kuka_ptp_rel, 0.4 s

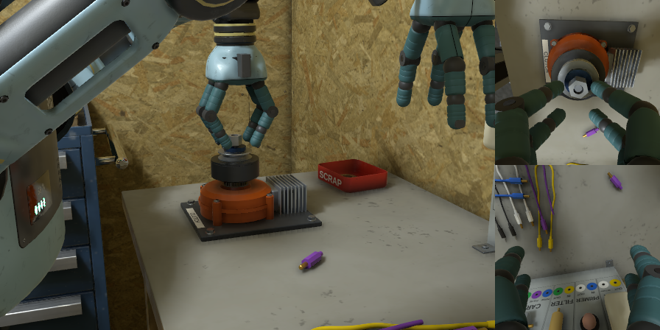R joints 132 -1 -128 43 -36 99 123, 545 -62 217, 0 0 -100, 0 100 0, 112, tips 19 -66 131, 19 66 131, -19 66 131, -19 -66 131. L joints 129 60 -101 124 -61 99 76, 353 202 133, 0 0 -100, 98 20 0, 28, tips 19 22 131, 19 -22 131, -19 -22 131, -19 22 131. Torso joints 560. Base. Camera 279 -624 313, 10 96 -26, 99 -11 -2

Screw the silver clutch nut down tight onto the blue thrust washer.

R: PTP_REL {A1 0.02, A2 0.09, A3 -0.01, A4 0.25, A5 -0.01, A6 -0.15, A7 0.07}
L: PTP_REL {A1 3.10, A2 0.64, A3 -4.67, A4 -1.99, A5 -0.31, A6 -0.64, A7 44.01}
L: GRIP(27.7)
